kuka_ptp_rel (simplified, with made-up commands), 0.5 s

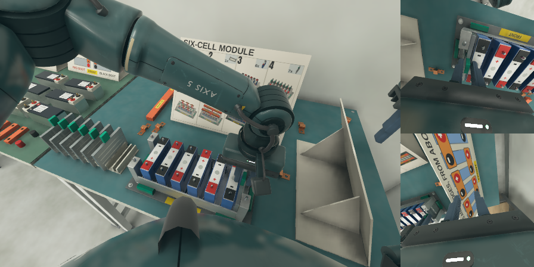R joints 97 93 -75 124 -78 108 -117, 302 -401 232, 0 0 -100, -49 -87 0, 33. L joints 112 -12 -112 96 -69 63 74, 308 -126 109, 1 -1 -100, 43 90 0, 18. Torso joints 404. Base. Head -5 47. Camera 108 -6 491, 68 -6 -73, -8 -100 0

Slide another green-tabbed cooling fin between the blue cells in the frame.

R: PTP_REL {A1 0.01, A2 0.02, A3 0.00, A4 0.05, A5 0.01, A6 0.00, A7 0.03}
L: PTP_REL {A1 0.69, A2 0.61, A3 0.79, A4 0.18, A5 0.65, A6 0.77, A7 -0.41}
L: GRIP(18.4)
